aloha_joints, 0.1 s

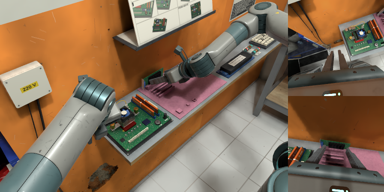R joints 88 33 -106 121 -153 81 100, 687 -117 912, 78 0 -62, 0 -100 0, 86. L joints 93 67 -85 131 -104 81 55, 549 314 989, 40 -7 -91, -17 -98 0, 19. Torso joints 667. Base. Camera 122 486 1533, 56 -50 -66, -68 -73 -2
[1.619, 1.166, -1.480, 2.289, -1.812, 1.415, 0.966, 0.15, 1.534, 0.570, -1.844, 2.108, -2.667, 1.420, 1.751, 0.67, 0.667, 0.000, 0.000, 0.000]

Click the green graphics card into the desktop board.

[1.619, 1.162, -1.480, 2.290, -1.814, 1.417, 0.971, 0.15, 1.535, 0.575, -1.844, 2.110, -2.668, 1.417, 1.750, 0.67, 0.667, 0.000, 0.000, 0.000]
